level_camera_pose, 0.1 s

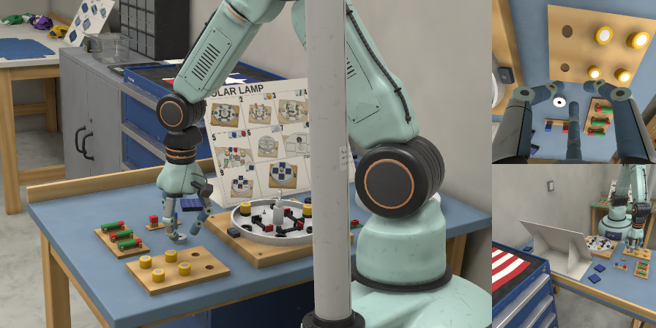R -107 592 1240, 1 100 0, -99 1 -14, 36, tips 0 -26 146, 22 13 146, -22 13 146. Base. Camera 655, 1 34 94, 100 -4 0
R473648560501600500401501486036t500500500i500500500m500500500 B500500500

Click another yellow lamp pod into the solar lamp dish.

R471649554500600500403500476036
